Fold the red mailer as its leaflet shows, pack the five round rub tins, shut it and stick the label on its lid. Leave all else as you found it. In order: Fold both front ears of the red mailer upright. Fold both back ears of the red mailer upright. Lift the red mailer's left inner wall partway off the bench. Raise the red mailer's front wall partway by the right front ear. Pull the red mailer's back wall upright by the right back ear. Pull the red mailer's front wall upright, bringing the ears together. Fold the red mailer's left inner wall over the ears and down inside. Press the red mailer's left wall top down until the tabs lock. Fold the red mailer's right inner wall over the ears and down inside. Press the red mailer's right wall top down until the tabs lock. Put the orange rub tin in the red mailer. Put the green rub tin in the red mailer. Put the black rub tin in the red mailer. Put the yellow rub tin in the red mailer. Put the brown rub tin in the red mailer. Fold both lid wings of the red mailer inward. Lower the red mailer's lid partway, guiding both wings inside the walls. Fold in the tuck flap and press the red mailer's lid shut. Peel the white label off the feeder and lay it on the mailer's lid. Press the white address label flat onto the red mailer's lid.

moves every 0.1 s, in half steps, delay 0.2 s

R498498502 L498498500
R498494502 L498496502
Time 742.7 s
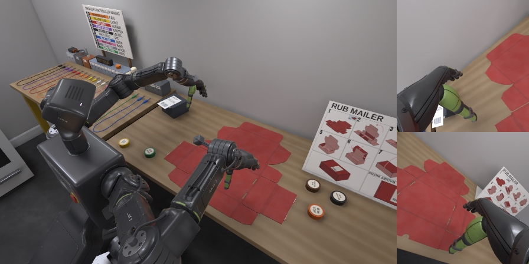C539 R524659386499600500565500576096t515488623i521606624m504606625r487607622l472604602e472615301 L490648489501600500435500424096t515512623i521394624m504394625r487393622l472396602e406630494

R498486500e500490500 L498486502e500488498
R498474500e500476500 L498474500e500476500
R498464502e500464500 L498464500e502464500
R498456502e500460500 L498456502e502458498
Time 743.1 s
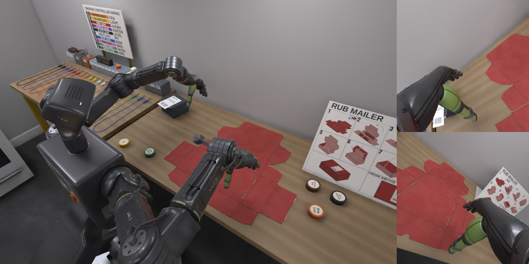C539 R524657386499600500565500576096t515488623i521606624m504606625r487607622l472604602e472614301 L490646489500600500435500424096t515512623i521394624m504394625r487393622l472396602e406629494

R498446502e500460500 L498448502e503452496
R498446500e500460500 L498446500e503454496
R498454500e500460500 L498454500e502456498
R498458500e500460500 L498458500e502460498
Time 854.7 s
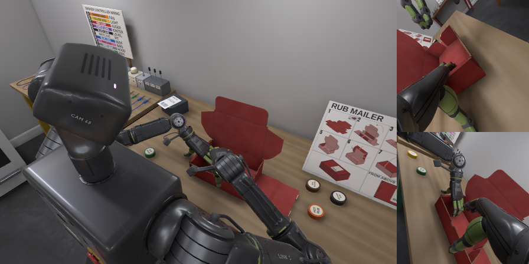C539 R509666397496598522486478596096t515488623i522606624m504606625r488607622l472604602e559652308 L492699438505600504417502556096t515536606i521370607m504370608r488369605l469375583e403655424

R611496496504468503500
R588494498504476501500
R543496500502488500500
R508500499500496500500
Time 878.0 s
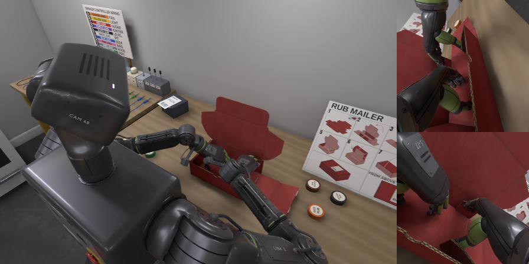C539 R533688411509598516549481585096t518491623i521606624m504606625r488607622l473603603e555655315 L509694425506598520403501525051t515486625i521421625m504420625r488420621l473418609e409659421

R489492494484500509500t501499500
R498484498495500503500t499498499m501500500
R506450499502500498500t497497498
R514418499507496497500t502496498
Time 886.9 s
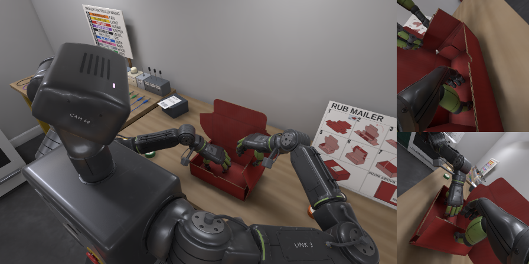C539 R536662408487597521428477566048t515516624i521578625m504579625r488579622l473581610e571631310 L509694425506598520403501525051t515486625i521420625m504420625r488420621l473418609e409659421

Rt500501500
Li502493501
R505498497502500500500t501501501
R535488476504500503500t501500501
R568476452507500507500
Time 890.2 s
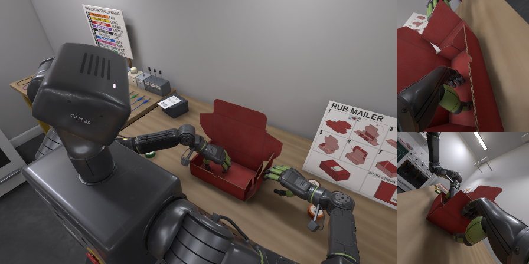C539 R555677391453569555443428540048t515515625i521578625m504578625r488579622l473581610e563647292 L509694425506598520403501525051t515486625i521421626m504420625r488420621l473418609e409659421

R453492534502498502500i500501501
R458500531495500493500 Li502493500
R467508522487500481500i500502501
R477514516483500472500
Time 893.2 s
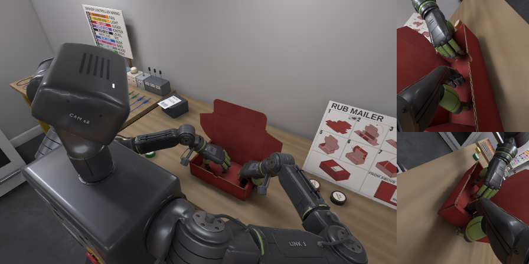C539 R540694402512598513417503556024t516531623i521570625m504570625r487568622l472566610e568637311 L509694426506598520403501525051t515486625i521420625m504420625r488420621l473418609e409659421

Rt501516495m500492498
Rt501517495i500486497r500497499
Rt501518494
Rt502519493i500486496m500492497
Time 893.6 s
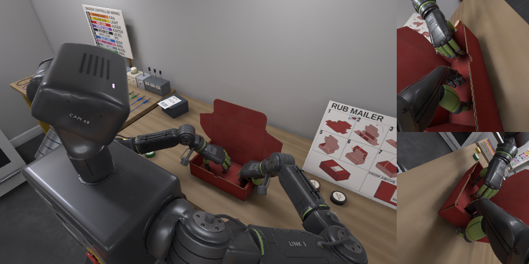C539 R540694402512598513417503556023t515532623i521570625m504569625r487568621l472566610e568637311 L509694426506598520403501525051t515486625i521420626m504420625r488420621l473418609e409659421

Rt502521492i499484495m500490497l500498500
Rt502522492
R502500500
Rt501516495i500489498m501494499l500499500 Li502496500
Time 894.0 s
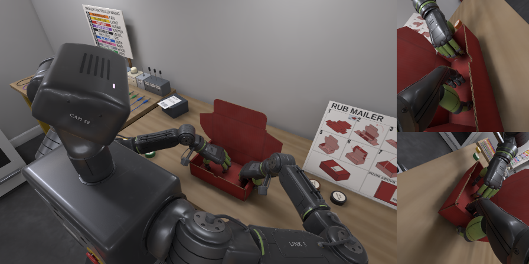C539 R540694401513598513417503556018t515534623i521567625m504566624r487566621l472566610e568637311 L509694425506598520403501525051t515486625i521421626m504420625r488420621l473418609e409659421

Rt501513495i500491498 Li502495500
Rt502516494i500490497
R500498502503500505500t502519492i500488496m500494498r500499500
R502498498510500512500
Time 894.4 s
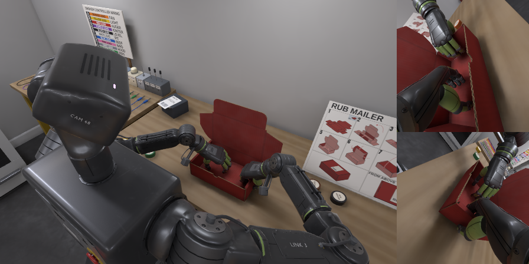C539 R541694401513598512417503556012t515537622i521563624m504563624r487565620l472564610e568637311 L509694425506598520403501525050t515486625i521421625m504420625r488420621l473418609e409659421

R505498497511500516500t502521492i499487496m500492498l500498500
R505498497511500518500r500499500l500497500
R502496498511500516500i499489496m500493498 Li502495502
R500496500510500514500t502518493i500488496m500493497l501497499
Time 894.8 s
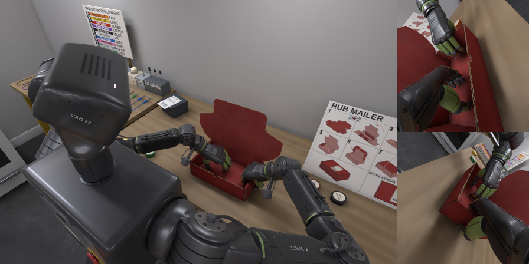C539 R542694401506598517417495556005t515540621i521559624m504560624r487564620l472563610e568638308 L509694425506598520403501525051t515486625i521421625m504420625r488420621l473418609e409659421

R500496500506500509500m501492497r500499500l501496499
Rt502519492
Rl501497499 Li501494501
hold
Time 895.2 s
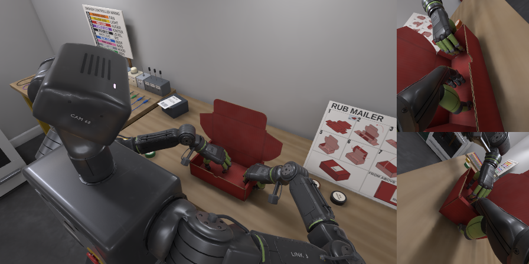C539 R542694400496597523418483555004t515540622i521559624m504560625r487563620l472562610e567640305 L509694426506598520403501525050t515486625i521421626m504420625r488420621l473418609e409659421

hold
Li501494500
hold
R500494500
hold
Rt503519492i499487495m500491496r500499500
hold
Li502494501
hold
R498498500496502491500
R498500502491502484500
R496502501488500479500
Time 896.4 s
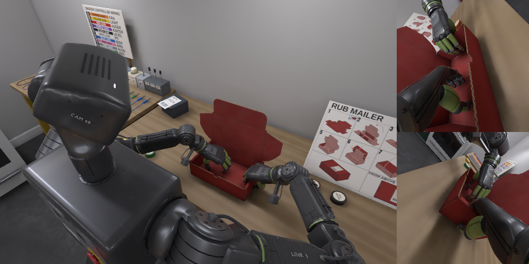C539 R542694400496597523418483555004t515540622i521559624m505560625r487562620l472562609e567640305 L509694426506598520403501525051t515486625i521421625m504420625r488420621l473418609e409659421

R495506503486500479500
R496508501487500481500
R498510502490500488500t502517494i499489496m500493497
Rt502520492i499488496m500492497r500499500
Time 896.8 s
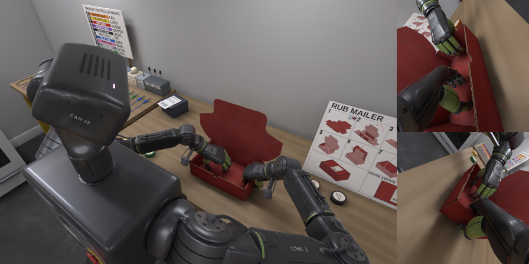C539 R542694401509598515417499556004t516540622i521559624m505559625r487562620l473560609e568638309 L509694426506598520403501525051t515486625i521420625m504420625r488420621l473418609e409659421

R500510498496500497500
Rm500493497
Ri499488495r500499500
Rt502515495i499492497m500495498
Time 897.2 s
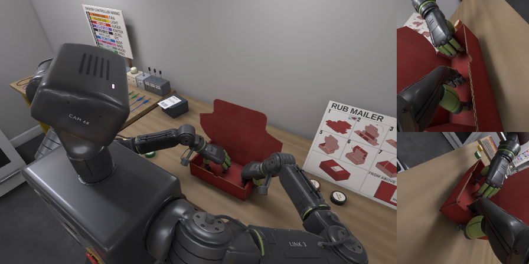C539 R541694401515598511417506556004t516539623i521558624m504559624r487561620l473559609e568637311 L509694426506598521403501525051t515486625i521420625m504420625r488420621l473418609e409659421

R500508500t500504498i500498499m500498499
R500506500t500499500i500501500m500501500r500502500l500501500 Li501495501
R500504500500500502500t500497500i500503500m500504500r500505500l500504500
R500502500501500504500t500497500i500504500m500505500l500505500
R500500500503500505500r500501500
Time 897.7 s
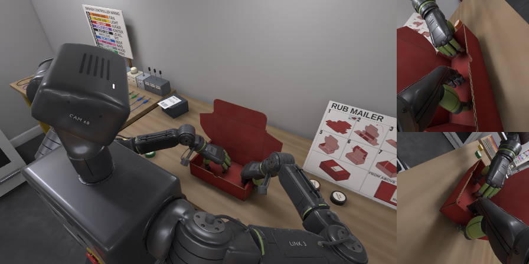C539 R541694401515598511417507556007t515538623i521559624m504559624r487561620l473560609e568637311 L509694426506598520403501525051t515486625i521420625m504420625r488420621l473418609e409659421

R502498498i500501500m500501500r500498500 Li502495501
R500498498502500502500t500496501r500499501l500502500
R500498500t500495501i500501501m500501501r500501501l499502500
hold
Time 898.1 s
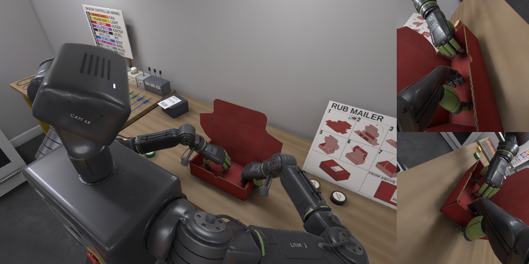C539 R542694401513598512417504556014t515535623i521563624m504564624r487563620l473565609e568637310 L509694425506598520403501525051t515486625i521421625m504420625r488420621l473418609e409659421

Ri500501501l500501500
Rt500498500i500501500r500501500
hold
R500500500
R500502500
hold
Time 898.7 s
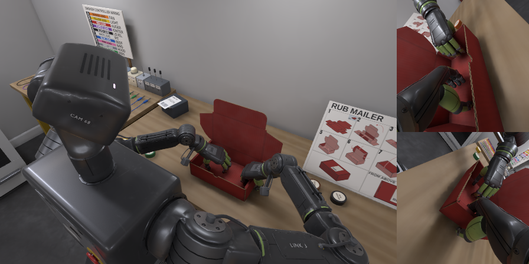C539 R542694401512598512417503556021t515529624i521565625m504565625r487565621l473567609e568637310 L509694426506598520403501525051t515486625i521421625m504420625r488420621l473418609e409659421

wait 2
Rt500497501i500505501m500501500
Rt500481502i501523500m500514501r500506501l499502501
Rt498460498i501543495m500537498r499524501l498512500
Rt499450489i501556484m500549491r500544495l496531495
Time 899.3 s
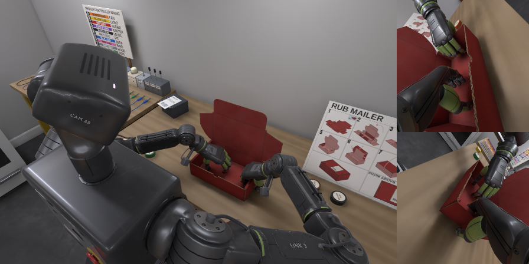C539 R542694401512598513417503556022t515528624i521565625m504565625r487565621l473567609e568637310 L509694426506598520403501525051t515486625i521421625m504420625r488420621l473418609e409659421

Rt499457483i499538485m500546484r501549487l497544485
Rt501474484m500527487r501539483l498538480
Ri500508494l500521485
Rt501496496i500505496m500506496r500509493l501509491
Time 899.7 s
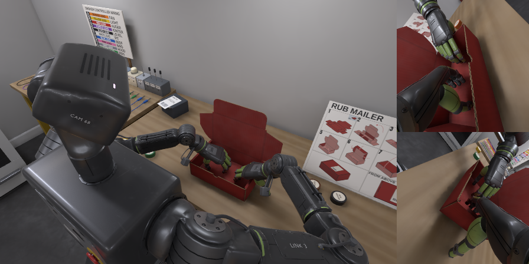C539 R542695401512598512417503556096t514476617i522621613m504616618r487609617l469600604e568637310 L509694426506598520403501525051t515486625i521421625m504420625r488420621l473418609e409659421

Rt501498498l500507493
R510504502495500507500m500502498r500501499l500504495 Li501494500
R524512502487500518500
R524516502488500520500e494502521
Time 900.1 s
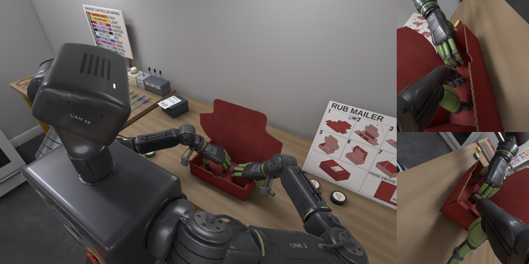C539 R542695401512598512417503556096t515464607i521629607m504630609r488630604l470621588e568637310 L509694426506598520403501525051t515486625i521421625m504420625r488420621l473418609e409659421

R510518502494500511500
R502518500
R498520498
R501524496
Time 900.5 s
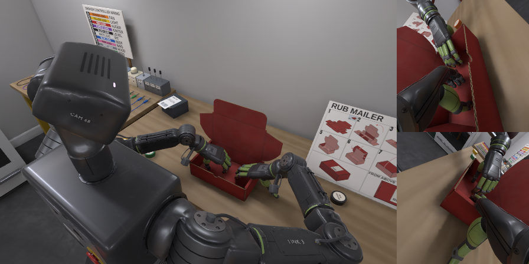C539 R545697401501600506417498556096t515463606i521630607m504630608r488631604l469624584e567638314 L509694426506598520403501525051t515486625i521420625m504420625r488420621l473418609e409659421

R501528496 Li502496502
R501530496
hold
R503530494 Li502496501
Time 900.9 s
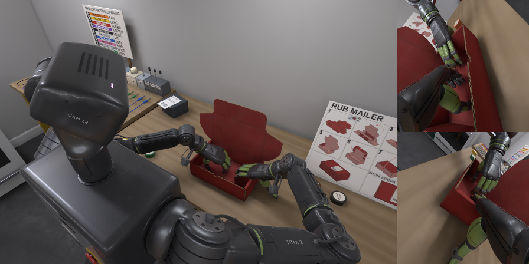C539 R545698401500600507417496556096t515463606i521630607m504630608r488631604l469624584e566639314 L509694425506598521403501525051t515485625i520420625m504420625r488420621l473418609e409659421

hold
Li503497500
hold
R503528494t500501501i500499501m500499501r500499501l501499501
R503504494t500509508i500488510m500488510r500488510l503489511 L496502499
R503466494t500512510l502489511 L496470499
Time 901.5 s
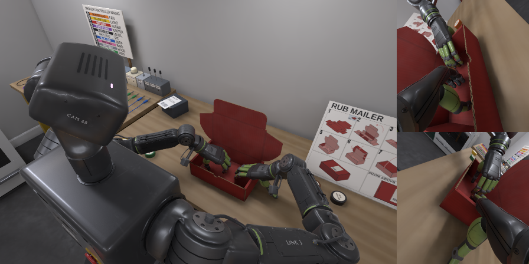C539 R544698402500600507417496556096t515463606i521630607m504630608r488631604l469624584e566639314 L509694425506598521403501525051t515486625i521420625m504420625r488420621l473418609e409659421

R502426498t500511508i500487509m500487509r500488509l501488510 L498438500
R498400500t500508505i500487509m500487508r500488508l500488508 L498416500i499502500
R500400490502502498500i500488507m500488507r500489507e520456490 L491414496i498503500
R505406483504504501500t500504502i500488506m500488504r500488505l499496503 L486418497
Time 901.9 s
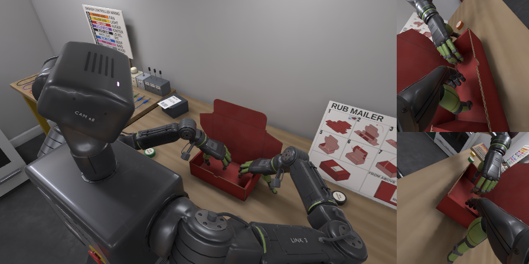C539 R546688401501600505417498556096t515475616i521616618m504616620r488617615l473607600e568636313 L509686426503598521403498525052t515486625i523417626m504420625r488420621l473418609e410656423

R522420468509506504500t500504502i500494502m500495501 L471428503500504500500
R540442446515510509500t500507504i500497501m500494500r500495500 L452442505498508500500
R551456432519514510500t500508504i500497500r500496500 L436454504498510498500
R552460426519516510500t500502501i500497501m500498501 L428460505498510498500
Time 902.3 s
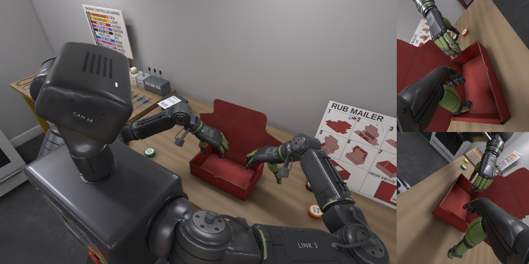C539 R548671398501600509419495558096t515481619i521603625m504604625r488604622l472600605e572628307 L505671426504598521403498526051t515486625i521420626m504420625r488420621l473418609e411651428

R552460426519516510500t500510502i500493501m500496500 L444474504498508498500
R552460428521516510500t500506502i500499500m500499500l500502499 L473490501
R540470448515512507500t500509503i500498500m500499500l501500500
R519486475t500502500i500503499m500502500l500499500
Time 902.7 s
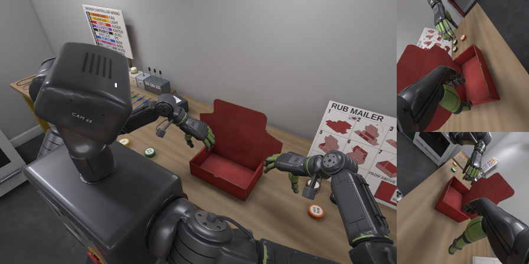C539 R560661381495597525428479566093t515490623i521597626m504598625r488600622l472600605e572623284 L492663427507598520405501533051t515486625i521420626m504420625r488420621l473418609e399646430

R503498496
Rt500498499i500502500
hold
hold
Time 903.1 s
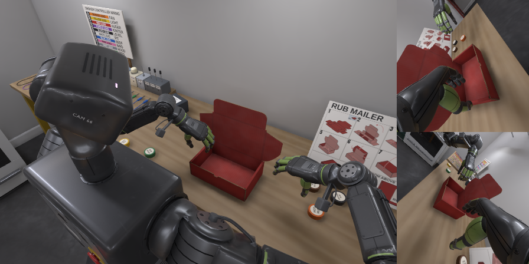C539 R565659377494595530431474568090t515495624i521600625m504600625r488600622l472599604e571619275 L492663427507598519405500533051t515486625i521420626m504420625r488420621l473418609e398646430

R496496497
R494496497 L498498500
hold
hold
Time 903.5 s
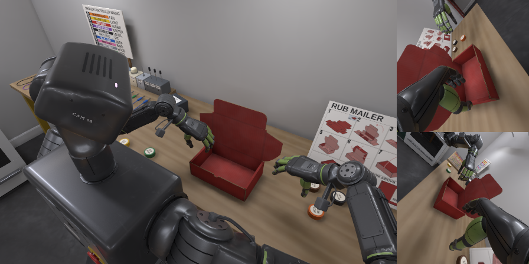C539 R564659377494595530431474568092t515493624i521600626m504600625r488600622l472600604e571619275 L492663427507598520405500533051t515486625i521420626m504420625r488420621l473418609e398646430

Rl501497502
hold
Rt500499500i501502500m501501500r500491500l501496502
Rt500497499i502504499m501503500r500467493l502477504
Rt500495499i503505499m502505500r502444467l505450491
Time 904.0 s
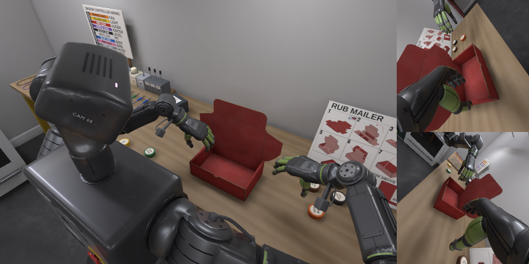C539 R564659377494595530431474568092t515493624i521600626m504600625r488600622l473598606e571619275 L492663427507598519405500533051t515486625i521420626m504420625r488420621l473418609e399646430

Rm502505500r502455450l506447463
Rr502479460l504471452
Rl500494467
Rl500501488
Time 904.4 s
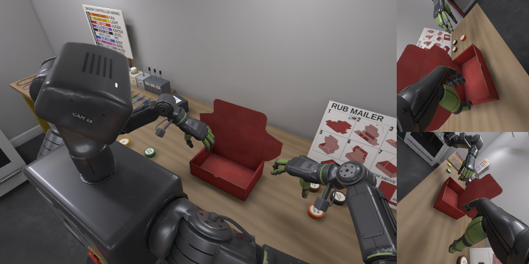C539 R564659377494595530431474568096t515488623i524603625m506605625r489543588l478545594e571619275 L492663427507598519405500533051t515486625i521420626m504420625r488420621l473418609e399646430

Rt500501500i500499500m500499500r500500495l500500497
R521506496495500495500t500511501i500488500m500488500 L480498509
R559520491485498491500t500509501i500489500e507502526 L453496522496498501500
R583532489480498488500t500507501m500490500 L435494531493496503500
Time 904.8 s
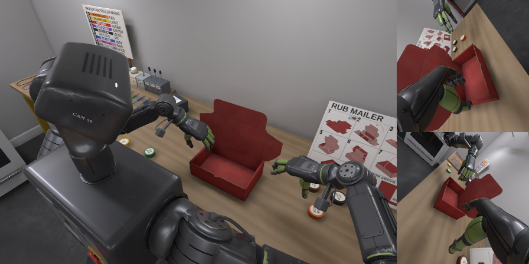C539 R564659377494595530431474568096t515488623i524603625m507606625r490540569l479539561e571619275 L492663427507598519405500533051t515486625i521420626m504420625r488420621l473418609e398646430

R583538491480500488500t500503500i500502499m500499500 L431496534493496503500
R575548492480500488500t500508501i500498501m500497500r500500499l501501499 L431496532493496503500
R567556490482500488500t500503500i500499500m500498500l501500500 L433494532493496503500
R550564491488500490500t500505500i500495500m500496500l500500499 L433494532493494503500
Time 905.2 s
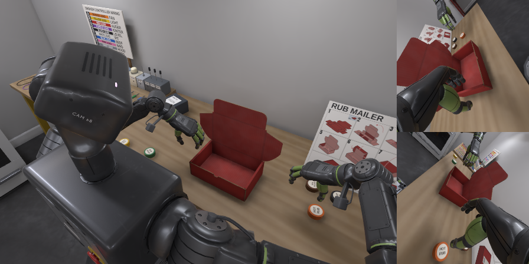C539 R580665374500598518429487569080t515498624i524593625m507594625r490540567l478539560e572621282 L481662433505599516405500531051t515486625i521420626m504420625r488420621l473418609e387643429

R532572494493500493500t500499500i500501500m500499500l500500501 L433496532491494502500
R515558497495500495500t500499500i500501500m500501500l501500500 L449496523
R504526499m500501500l501500500 L476498510
hold
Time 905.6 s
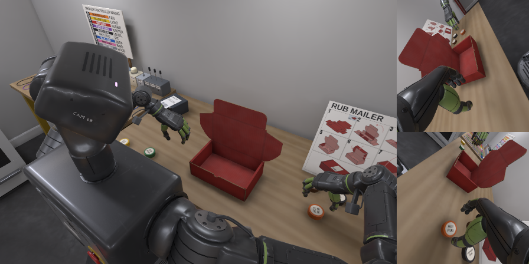C539 R592680373506599509428499570072t515504625i524590625m506591625r490540566l478539559e573625289 L466662439503599511404500527051t515486625i521420626m504420625r488420621l473418609e373637427

hold
hold
hold
hold
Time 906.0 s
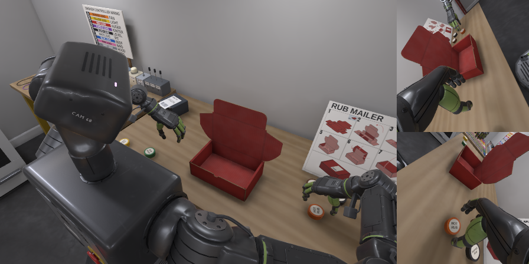C539 R593683372507599507428500570074t515502625i524591625m506592625r490540566l479539559e572626290 L463662441503599510404500527051t515486625i521420626m504420625r488420621l473418609e371636426

R500496500
hold
R500496500
hold
hold
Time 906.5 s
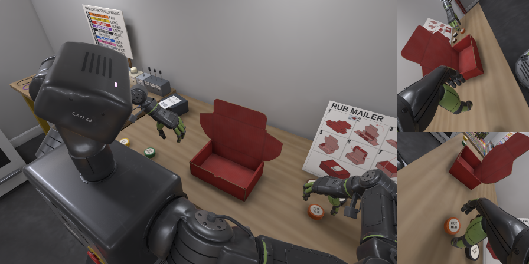C539 R593683373508599507429500570074t515502625i524591625m506592625r490540566l479539559e572626290 L464662441502599510404500527051t515486625i521420626m504420625r488420621l473418609e371636426

R502524500t500503500i500495500m500495500
R506548503
R504552501t500503500i500495500m500495500e497516516
R502540500t500503500i500495500m500495500
R498524498t500503500i500495500m500495500
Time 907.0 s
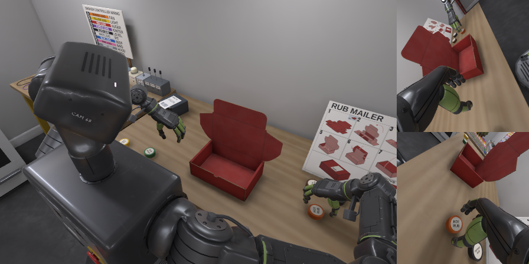C539 R594688373507599507428500570068t515504625i524587625m506588625r490540566l479539559e572629292 L463662441503599510404500527051t515486625i521420626m504420625r488420621l473418609e371636426

R496510499t500503500i500495500m500495500
R498502500t500503500i500495500m500495500
Rt500504500i500495500m500495500 L498498500
Ri500495500m500495500
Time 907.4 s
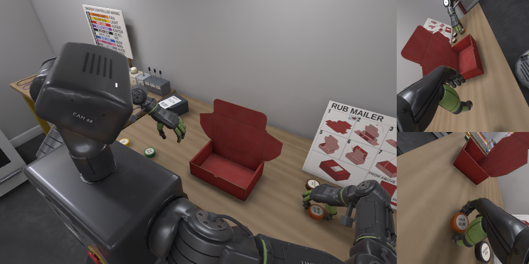C539 R594695373507599507429500570059t515508625i524582625m506582625r490540566l479539559e571630293 L464662441503599510404500527051t515486625i521420626m504420625r488420621l473418609e371636426

Rt500504500i500495500m500495500
R498496498t500504500i500495500m500495500
R498494498t500499500i500499500m500495500
R498494498t500503500i500498500m500499500
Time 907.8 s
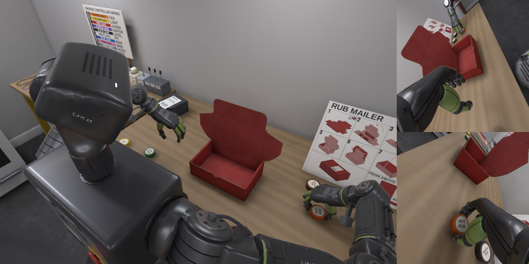C539 R594695373507599507429500570050t515511625i524576626m506576625r490540566l479539559e571631294 L464662441502599510404500527051t515486625i521420626m504420625r488420621l473418609e371636426

R498492500t500511499i500496499m500497499r500501498l500500499
R498486500t501518498i499493499m500495498r500500497l500500497
R498478500t501519497i499492498m500492497r500500497
R498468500t501519497i499489498m500490497r500500497l501501497
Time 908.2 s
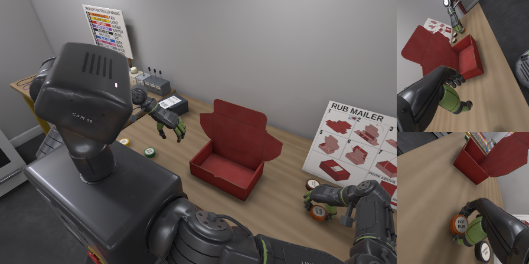C539 R594694373507599507429500570047t515512625i524574626m506574626r490540565l479539559e571630293 L464661441503599510404500527051t515486625i521420626m504420625r488420621l473418609e371636426

R498462500r500500497
R498472498r500500497l501501498
R498488498r500501497l500500498
hold
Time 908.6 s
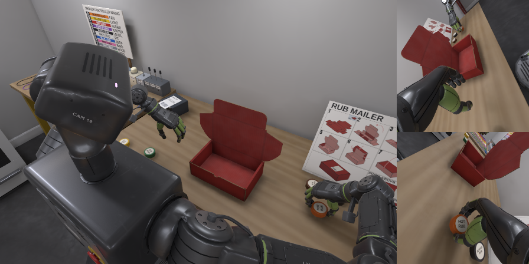C539 R594688373508599507429500570045t515513624i524574625m507573625r490540561l479540555e572628292 L464662441503599510404500527051t515486625i521420626m504420625r488420621l473418609e371636426

Rr500501497l500500498
R498490502
R489458504500498500500
R480422510t502519497r500501499l500501499
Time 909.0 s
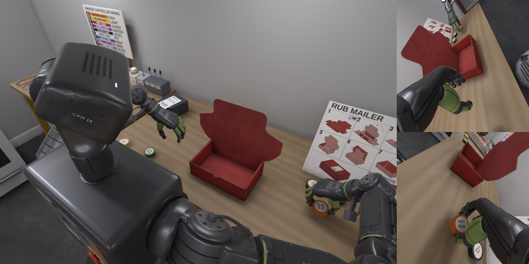C539 R594687373508599507429500570045t515513624i524573625m507573625r490541558l479540553e572628292 L464662441502599510404500527051t515486625i521420626m504420625r488420621l473418609e371636426

R459416523500498500500
R439430535500496500500
R423452545r499501499l500501499e505488517
R413470553500494500500e503494527
